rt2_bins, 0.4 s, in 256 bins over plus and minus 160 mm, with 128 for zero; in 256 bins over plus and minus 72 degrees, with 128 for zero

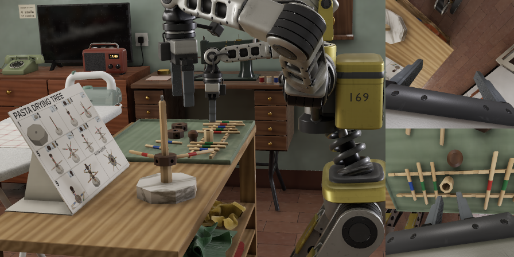R 399 -463 897, 1 10 -99, 16 -98 -10, 29. L 300 345 1135, 0 0 -100, -42 91 0, 110. Base. Camera -19 1634 1391, 22 -95 -24, -98 -22 -4

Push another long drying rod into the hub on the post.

0 132 60 121 120 129 112 189 128 128 128 128 128 128 0 128 128 128
